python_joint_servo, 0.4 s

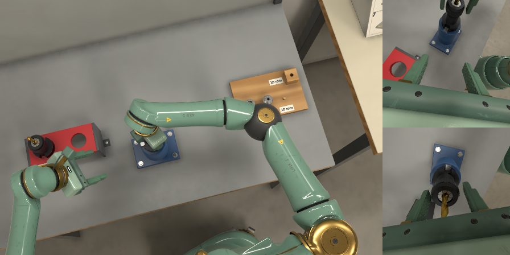R joints 93 10 -85 74 -132 113 108, 530 -22 1000, 0 0 -100, -99 -15 0, 62. L joints 70 43 -53 93 -110 95 -75, 524 150 1042, 3 -64 -77, -100 -4 -1, 66. Torso joints 339. Camera 204 16 2240, 23 -12 -97, -50 -87 -1
right.servo_j([1.619, 0.178, -1.491, 1.292, -2.301, 1.967, 1.886])
right.gripper.move(0.062)
left.servo_j([1.215, 0.757, -0.917, 1.619, -1.914, 1.664, -1.303])
left.gripper.move(0.066)
torso.move(0.339)

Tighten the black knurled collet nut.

right.servo_j([1.691, 0.179, -1.603, 1.292, -2.153, 1.861, 1.077])
